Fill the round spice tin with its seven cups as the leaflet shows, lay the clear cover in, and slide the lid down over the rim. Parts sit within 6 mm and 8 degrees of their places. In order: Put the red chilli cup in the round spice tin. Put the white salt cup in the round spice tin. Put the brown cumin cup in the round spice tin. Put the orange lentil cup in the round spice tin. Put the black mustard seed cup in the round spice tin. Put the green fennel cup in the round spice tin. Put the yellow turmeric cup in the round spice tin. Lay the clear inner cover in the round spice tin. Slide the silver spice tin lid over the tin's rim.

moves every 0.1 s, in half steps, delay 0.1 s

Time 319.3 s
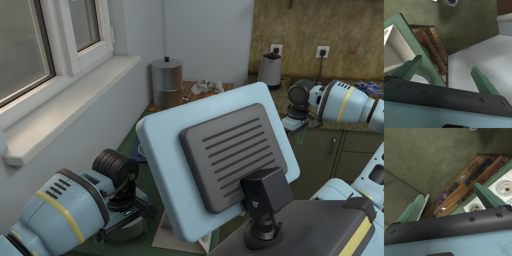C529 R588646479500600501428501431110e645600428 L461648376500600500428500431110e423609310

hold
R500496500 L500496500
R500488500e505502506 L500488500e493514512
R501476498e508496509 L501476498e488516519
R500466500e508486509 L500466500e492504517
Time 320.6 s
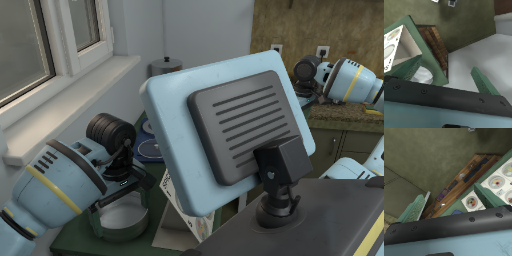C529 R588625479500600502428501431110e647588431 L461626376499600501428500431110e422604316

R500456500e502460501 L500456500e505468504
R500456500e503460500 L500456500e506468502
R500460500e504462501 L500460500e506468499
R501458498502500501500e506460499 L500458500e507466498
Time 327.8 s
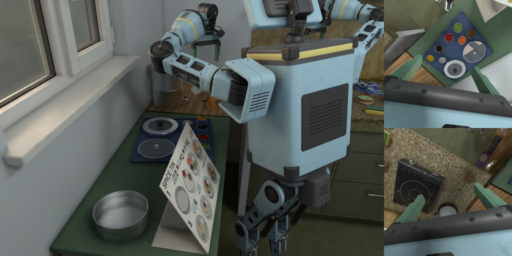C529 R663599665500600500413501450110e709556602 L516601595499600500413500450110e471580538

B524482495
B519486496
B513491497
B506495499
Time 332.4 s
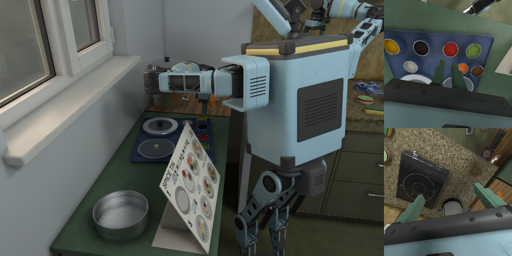C529 R667599677500600500413501451110e712556616 L515670593500600499484499401016e463604537

L497564486502486500500
L498548490502492500500
L499526496
hold
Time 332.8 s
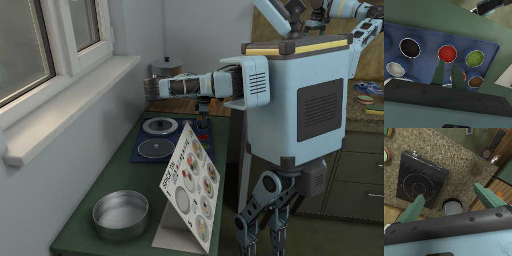C529 R667599677501600501413501451110e712556616 L515682590500600500493500400016e463611534

hold
L500500500
L500504500
L500520500
L498540502
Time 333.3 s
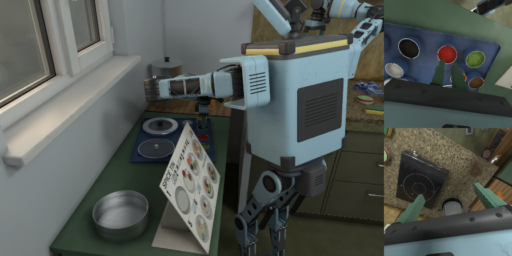C529 R667599677501600500413501451110e712556616 L515683590500600500493500400016e463612534

L498550502
L498548502
L500544500
L500538500
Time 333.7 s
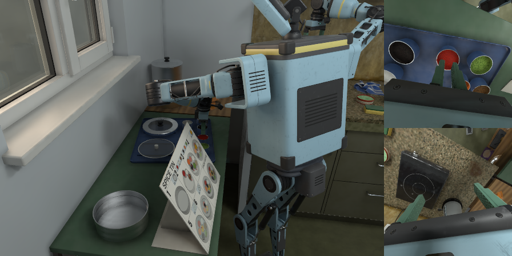C529 R667599677501600500413501451110e712556616 L514694591500600500493500400016e465616535

L500530500
L500522500
L500512498
hold
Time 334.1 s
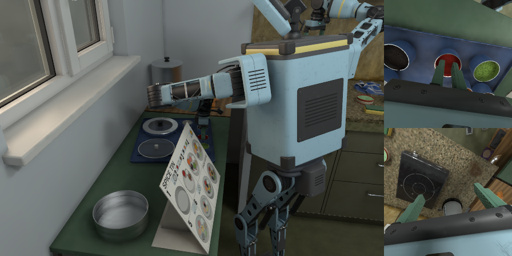C529 R667599677501600500413501451110e712556616 L515700591500600500493500400016e466620535

L500500500
hold
L500500500500500500526
L498500500500498500500
hold
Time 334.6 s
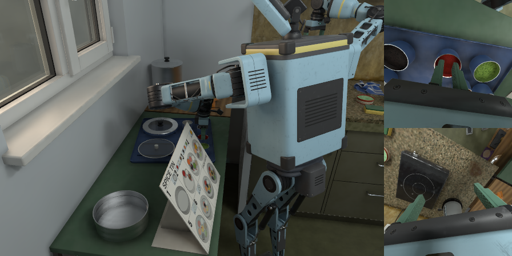C529 R667599677501600500413501451110e712556616 L515700591500600500493500400026e466620535

L498500502498498500500
L500500502500498500500
L500500500500498500500
L500494498500498500500
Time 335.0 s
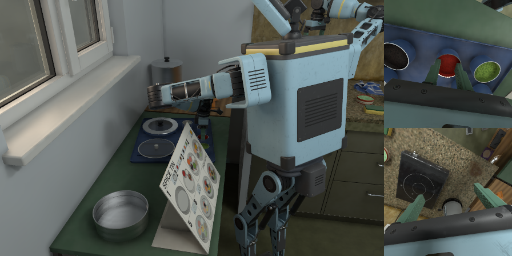C529 R667599677501600500413501451110e712556616 L514700591500600500495500400033e466620535

L500474500
L498448500
L490424494500498500500e483456487
L480412484500496500500
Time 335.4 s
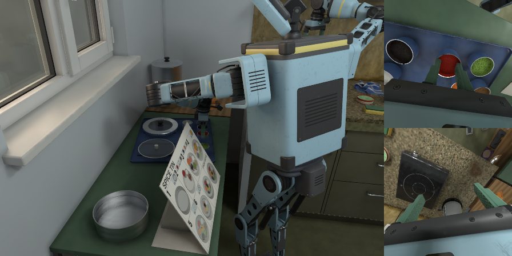C529 R667599677501600500413501451110e712556616 L514692590500600500496500400033e465618534

L456424467500492500500
L435446449500488500500
L423470439500484500500
L416488435500482500500
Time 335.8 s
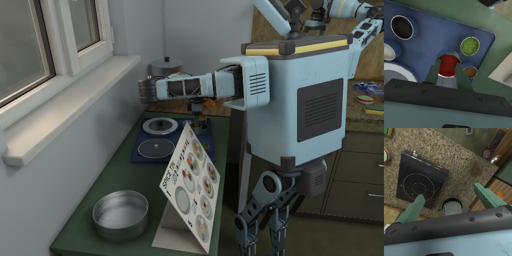C529 R667599677500600500413501451110e712556616 L503678582500600500503500400033e460608522

L417498430498482500500
L424500425498482500500
L433500419500480500500
L437500411500478500500
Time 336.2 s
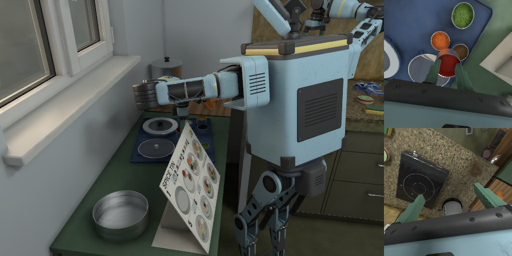C529 R667599677500600500413501451110e712556616 L486677566500600500517500401033e460603498

L445500408500478500500
L452498404500478500500
L458498401498476500500
L461500400498476500500e553476406
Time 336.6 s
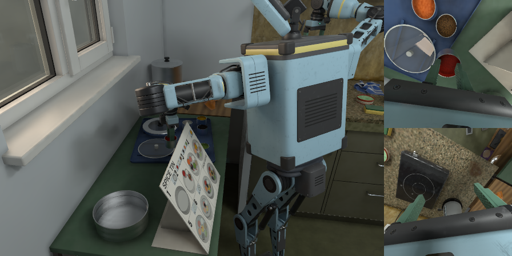C529 R667599677500600500413501451110e712556616 L474677546500600500533500406033e467598475

L465500397500476500500
L467498399500476500500
L471498396498476500500
L473500395500476502500
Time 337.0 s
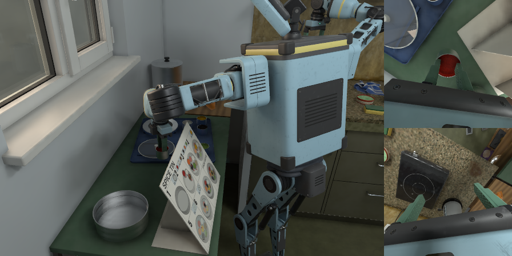C529 R667599677500600500413501451110e712556616 L467677524500600500550500413033e480592456

L477500395500476500500e573476439
L477498395500478500500e570480448
L477498395500478500500e566480457
L479500394498480500500e562482466
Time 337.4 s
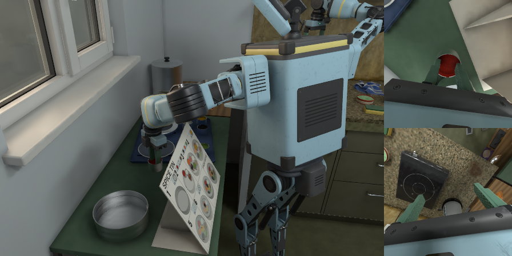C529 R667599677500600500413501451110e712556616 L461677500500600501564500423033e495586443

L479500394498482500500e557486471
L479500394500482500500e552490476
L477498395500482500500e547492479
L477500397500484500500e538496486
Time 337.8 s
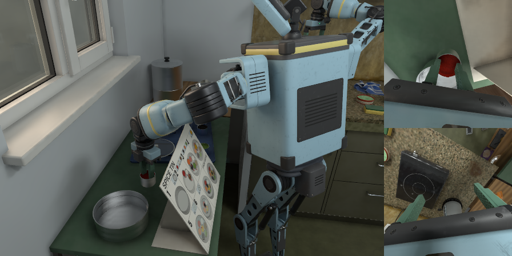C529 R667599677500600501413501451110e712556616 L457677477500600500575500433033e508583436

L481500406500488500500e530500487
L483500416498492500500e523504491
L487506431498496500500
L489512451
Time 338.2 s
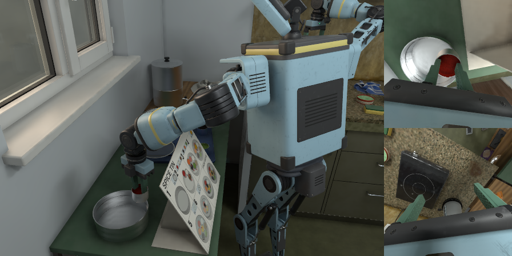C529 R667599677500600500413501451110e712556616 L453677457500600500580500440033e515583433

L492506475
L498502492
hold
hold
hold
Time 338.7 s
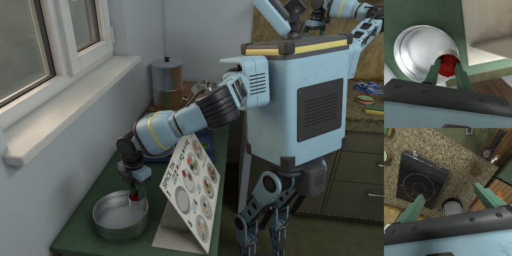C529 R667599677500600500413501451110e712556616 L451678452500600500580500440033e516584433

hold
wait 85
L491518498
L485536497
L487546499
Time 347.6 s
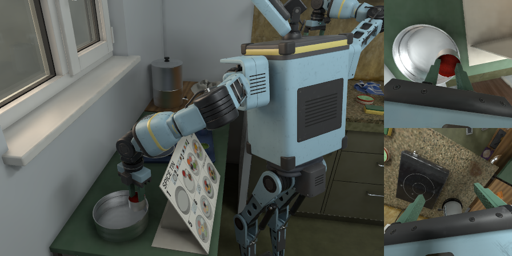C529 R667599677500600500413501451110e712556616 L450681452500600500580500440033e515585433

L496550501e484528503
L502550500
L504546499
L502540500
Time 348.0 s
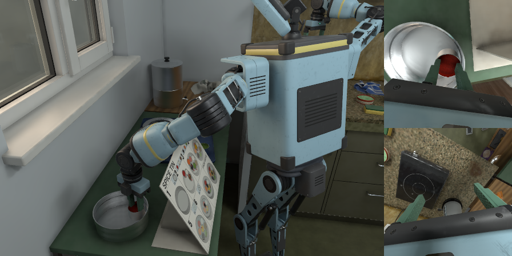C529 R667599677500600500413501451110e712556616 L450692452500600500580500440033e510591434

L502536500
L502528502
L502520500
L502512498
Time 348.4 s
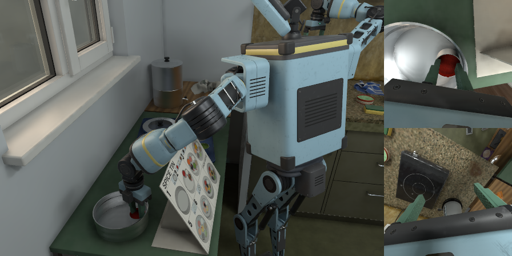C529 R667599677501600500413501451110e712556616 L450699452500600500580500440033e507594435

L500504500
hold
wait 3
L500500500500498500491
L500498500
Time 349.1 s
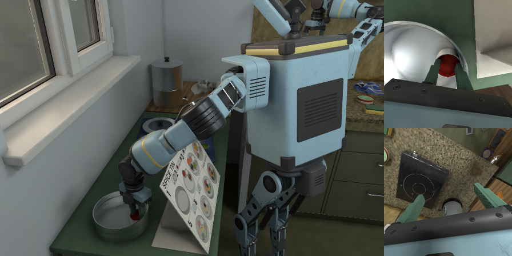C529 R667599677501600500413501451110e712556616 L450700452500600499580500440033e507594436

L500496500502500500500
hold
L500494500
L500472500e515490493
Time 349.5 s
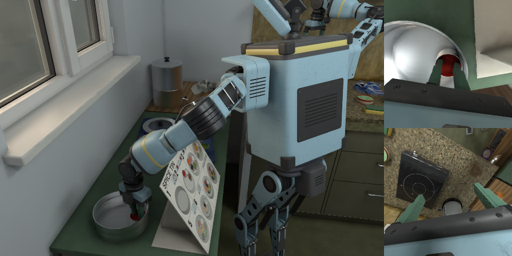C529 R667599677501600500413501451110e712556616 L450699452500600500580500440024e507594435

L500446502e525476490
L505422511e529460492
L508410527e527452494
L511412549e521454495
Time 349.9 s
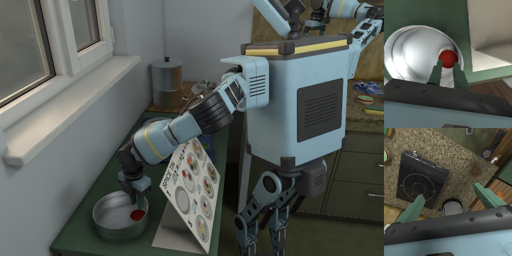C529 R667599677501600500413501451110e712556616 L451686454500600500580500440024e511589434

L516428570500500500500e510462500
L520454590e495476505
L524474601e480488511
L526490607500500500500e467496516
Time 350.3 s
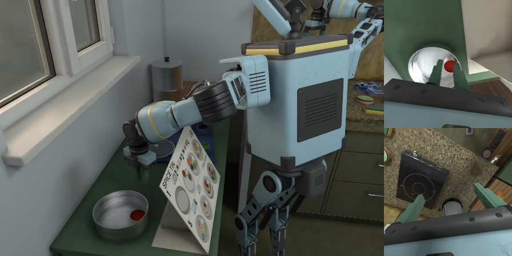C529 R667599677501600500413501451110e712556616 L454673470500600500580500440024e514581434

L526498607e455504520
L526500607e448510524
L526500607e442516527
L526502607e436520535
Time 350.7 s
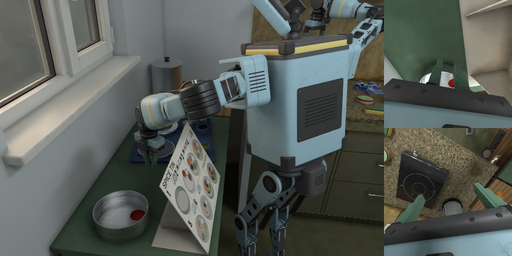C529 R667599677501600501413501451110e712556616 L460672493500600500580500440024e505582438

L524500607e431524542
L525500605e429524549
L526500607500500500500e425530558
L526502607
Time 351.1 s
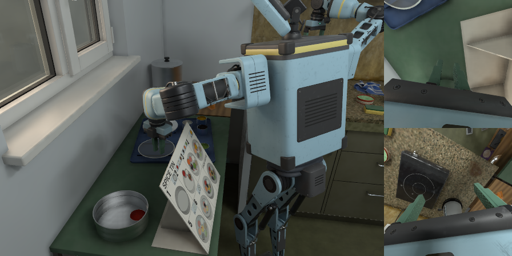C529 R667599677501600501413501451110e712556616 L466672517500600500580500440024e490586447

L526500607
L525500605
L525500605
L526500607
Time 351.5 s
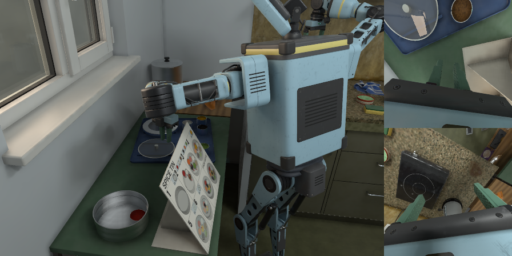C529 R667599677501600500413501451110e712556616 L471672540500600500580500440024e474593463

L526500607
L524500607
L524500607
L526500607
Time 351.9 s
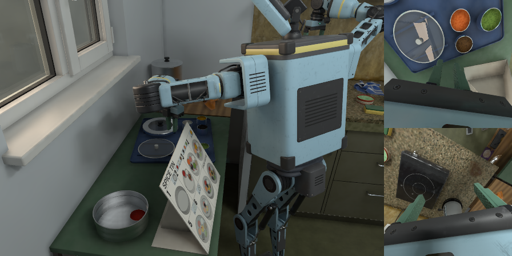C529 R667599677501600500413501451110e712556616 L477672564500600500580500440024e463600486

L526500607e484516614
L526500607
L525500605
L526498607
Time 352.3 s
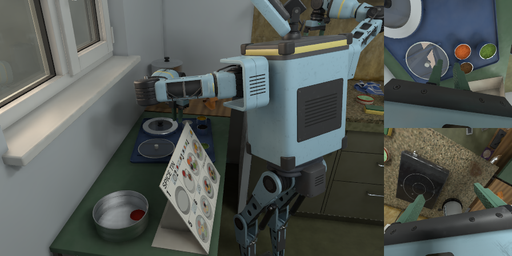C529 R667599677501600500413501451110e712556616 L482672587500600500580500440024e459604511

L526500607
L526502607
L525506605
L525516603
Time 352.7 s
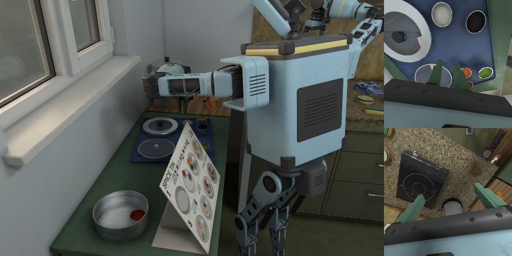C529 R667599677501600501413501451110e712556616 L488672610500600500580500440024e462607534

L524530597
L517550578
L513564557
L505562532
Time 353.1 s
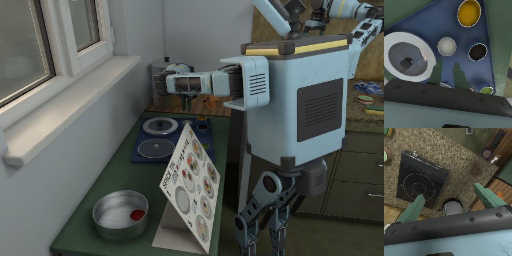C529 R667599677501600500413501451110e712556616 L493680629500600499580499440024e472612554

L501552514
L498532502
hold
hold
